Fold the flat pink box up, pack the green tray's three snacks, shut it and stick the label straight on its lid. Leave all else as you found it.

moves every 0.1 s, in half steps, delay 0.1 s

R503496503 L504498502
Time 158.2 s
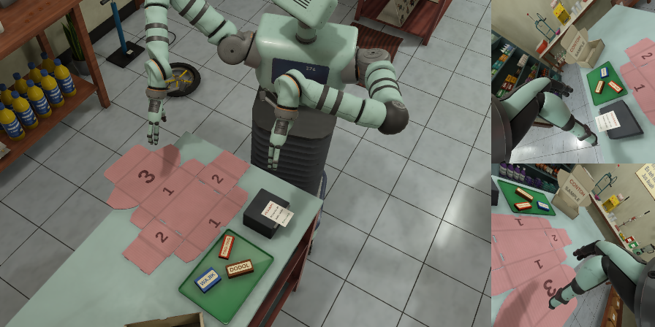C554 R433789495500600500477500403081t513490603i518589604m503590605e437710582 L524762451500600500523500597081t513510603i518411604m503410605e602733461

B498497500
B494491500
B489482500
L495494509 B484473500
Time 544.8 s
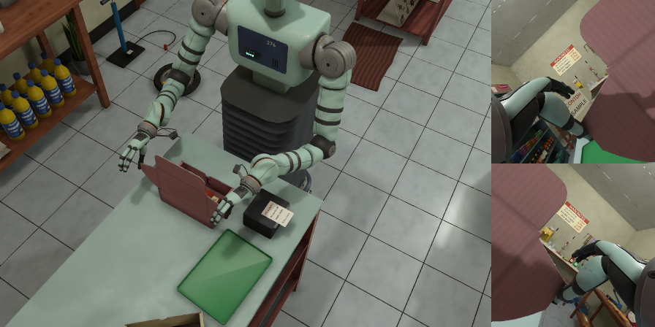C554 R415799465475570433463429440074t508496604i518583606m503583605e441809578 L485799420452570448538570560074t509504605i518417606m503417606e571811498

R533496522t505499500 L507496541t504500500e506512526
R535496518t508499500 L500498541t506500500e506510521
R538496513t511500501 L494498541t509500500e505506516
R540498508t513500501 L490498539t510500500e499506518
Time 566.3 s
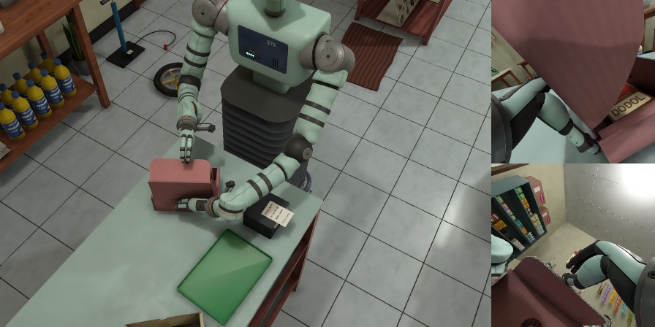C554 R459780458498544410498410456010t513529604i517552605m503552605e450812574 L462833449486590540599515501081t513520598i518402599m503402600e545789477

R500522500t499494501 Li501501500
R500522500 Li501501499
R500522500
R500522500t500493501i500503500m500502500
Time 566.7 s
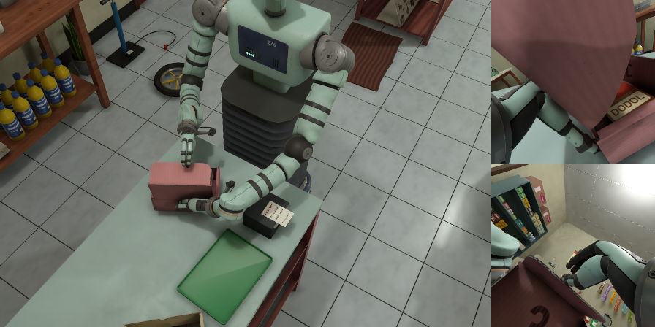C554 R459785457498544410498410456012t513527604i517552605m503552605e452813575 L462833449486590540599515501081t513519598i517402599m503402600e545789477

R500514497510500500500t500490501i500505500m500504500 Li502500500
R499506493523500500500t500493501i500502500m500502500
R500500490530500499500t500488500i500506500m500507500
R500498490533500499500t500491500i500502500m500502500
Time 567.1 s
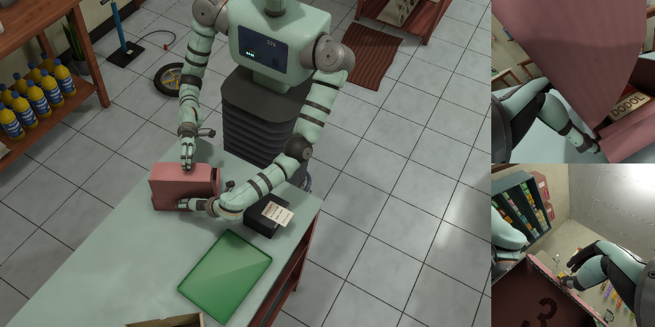C554 R459788457498554416498416446019t513523605i517555605m503555605e447810572 L462833449486590540599515501081t513519598i518402599m503402600e545789477

R500498490534500501500t500485499i500507500m500507500
R501498489533500499500t499489500i500502500m500502500 Li500500501
R502500493532500498500t499484500i500507500m500507500 Lt500500501
R502502496531500500500i500503500m500503500 Lt500501500
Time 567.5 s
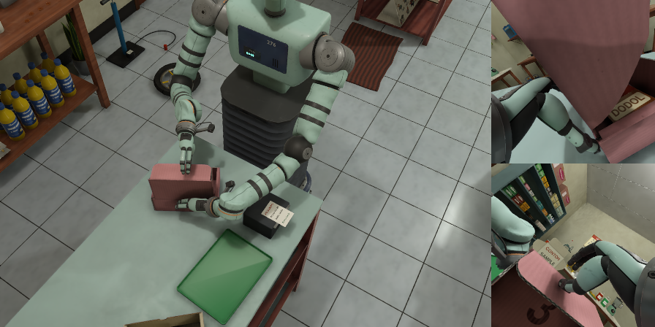C554 R458789455499573432497432427032t513516604i517561605m503561606e441805564 L462833449486590540599515501081t513519598i518402599m503402600e545789477

R502504496528500500500t500485499i500506500m500506500
R501504494530500499500t500489499
R499506496533500499500
R500506497531500500500t500497500
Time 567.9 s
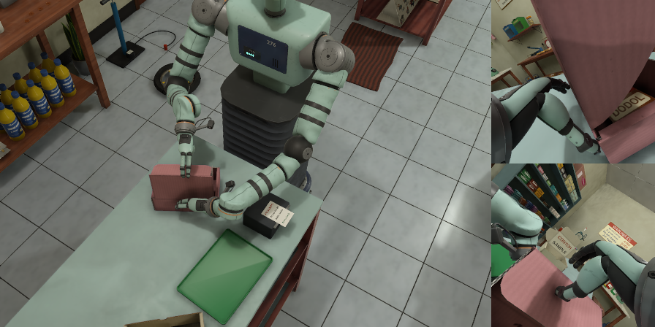C554 R458791454499589454497454411053t513502603i517567605m503567606e440799555 L462833449486590540599515501081t513520598i518402600m503402600e545789477

R500502500520500499500t500501501
Rt500504501
Rt500505501
Rt500506501
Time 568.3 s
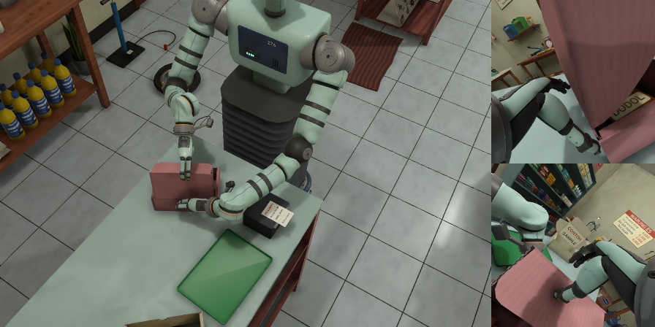C554 R458791454499593463497463407052t513503604i517567605m503567606e440797552 L462833449486590540599515500081t513520598i518402600m503402600e546789477

Rt500507501
Rt500506500 Li500500499
Rt500506500
hold
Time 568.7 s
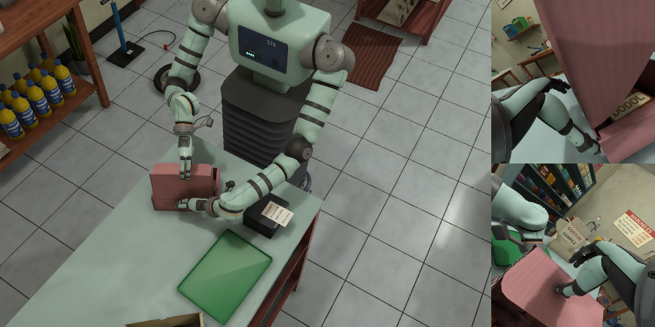C554 R458791454499593463497463407045t513510605i517567605m503567606e440797552 L462833449486590540599515500081t513520598i518402599m503402600e545789477

Rt499503500
hold
hold
R501506514507500499500t499500500
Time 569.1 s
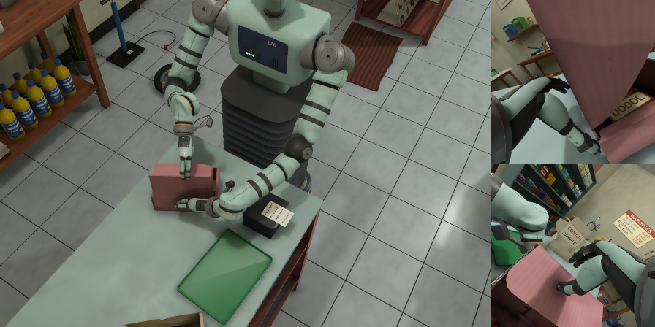C554 R458791454499593463497463407041t513513604i517567605m503567606e440797552 L462833449486590540599515500081t513520598i518402599m503402600e545789477

R503514526516500500500t499499500
R503518529516500500500
R501518530513500500500t500497500
R500518528510500500500
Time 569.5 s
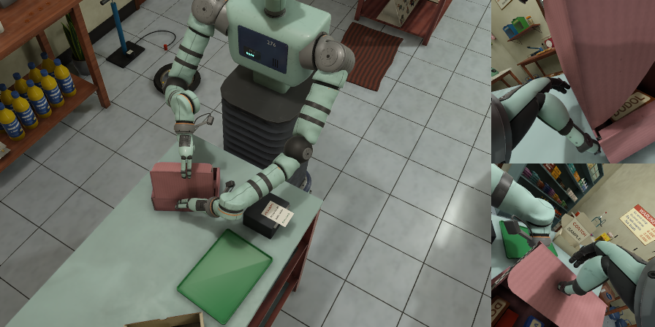C554 R459794460500596473498473404041t512513604i517567605m503567606e440798553 L462833449486590540599515500081t513520598i518402599m503402600e545789477

R500520528
R501520530t501498500
R502522532496500501500
R502522532490500500500t501498500
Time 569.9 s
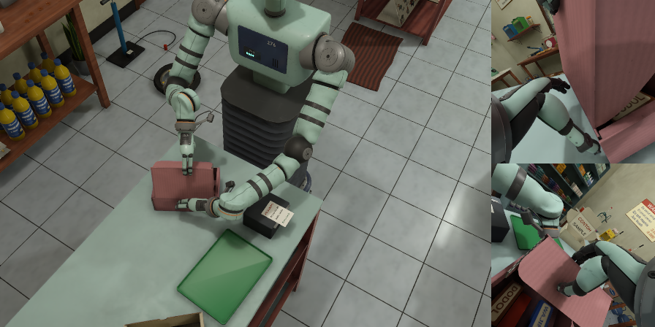C554 R459799466500597476498476403044t512511604i517567605m503568606e440802559 L462833449486590540599515500081t513520598i518402599m503402600e545789477

R503520529487500500500
R502514519490500500500
hold
Rt501500501
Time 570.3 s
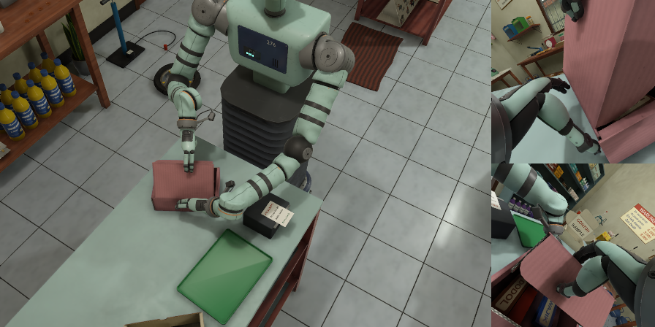C554 R459803471499595470498470405045t512510604i517568605m503568606e440805566 L462833449486590540599515500081t513520598i518402599m503402600e545789477

Rm501500499
R501500502497500500500t501501501
R500510510490500500500
R501520520480502501500t501501500
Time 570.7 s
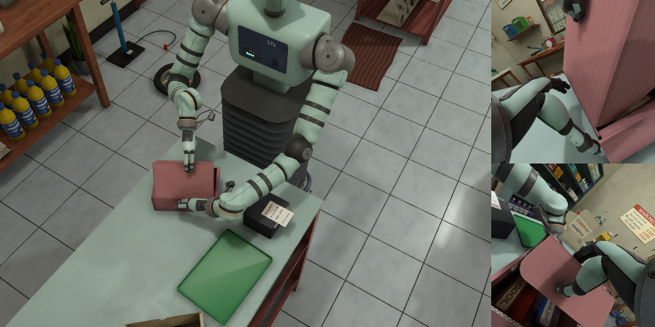C554 R459803471500595468498468405045t512510605i517568605m504568605e440806569 L462833449486590540599515500081t513520598i518402599m503402600e545789477

R502526524474502500500t500503500i500497500m499499501
R500524523473500501500t500506499i500495499m499498500
R501514514482498499500
R502506506493500501500t500506499i500495499m500496499
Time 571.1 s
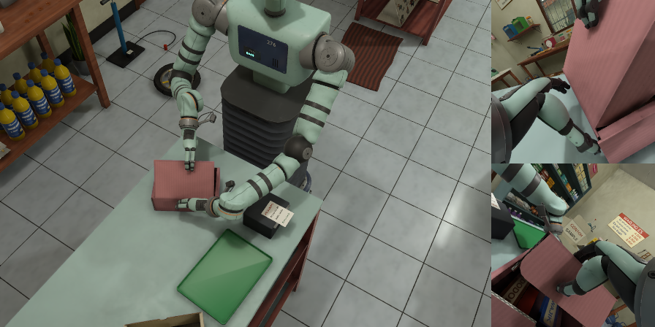C554 R459808475499588453497453412043t513511605i518567605m503568605e441810581 L462833449486590540599515500081t513520598i518402599m503402600e545789477

Ri500495500m500497500
Rt500505500
Rt500503500i500497500
Rt500501500i500498500m500499500
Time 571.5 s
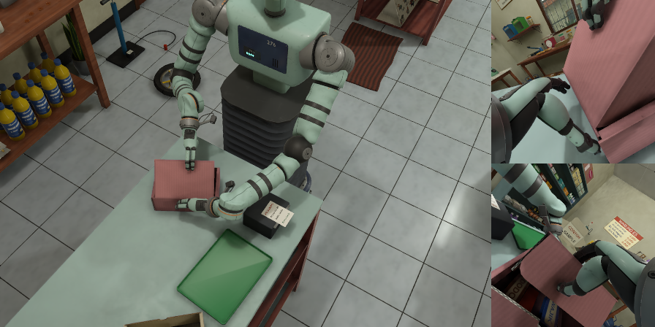C554 R459808475499588452497452412042t512512605i517566605m503567605e442810582 L462833449486590540599515500081t513520598i518402599m503402600e545789477

Ri500499500
Rt500501500
R502500499497500500500t500501500i500499500
R502502499
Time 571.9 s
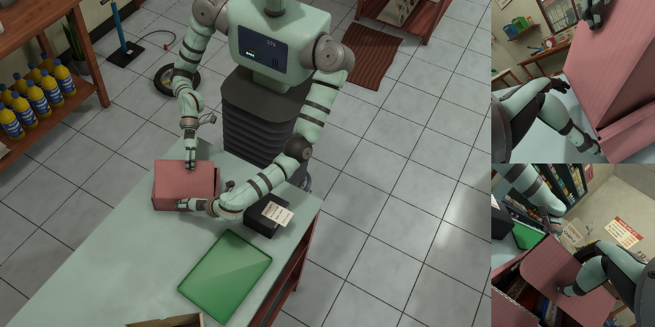C554 R459808475499587451497451413043t512510605i518566605m503567605e442810582 L462833449486590540599515500081t513520598i518402599m503402600e545789477

R500504500496500501500t500501500m501500500
R500508500493500501500t500501500 Lt500499500
R501514504487500500500 Li500500501
R502520512482500499500
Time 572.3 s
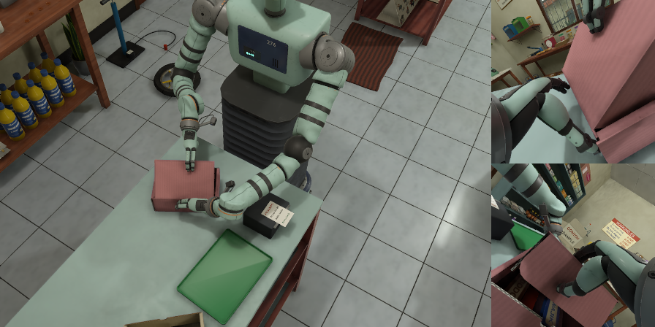C554 R459811475499585447497447415044t512510604i517566605m504567605e443811585 L462833449486590540599515500081t512519598i517402599m503402600e545789477

R503524513477500500500m499500500
R503526513476500502500
R501524514478500502500t501501500
R501522514480498501500 Li501501500
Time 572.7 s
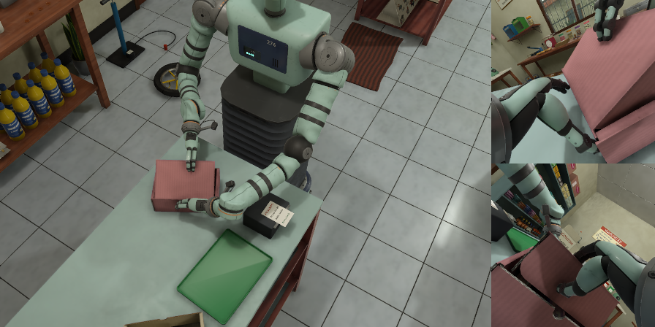C554 R459816478498575434497434425044t512510604i518566605m503567605e448813595 L462833449486590540599515500081t512519598i517402599m503402600e545789477

R502514509487498500500
Ri500499500
Lt501501500
Rt501503500
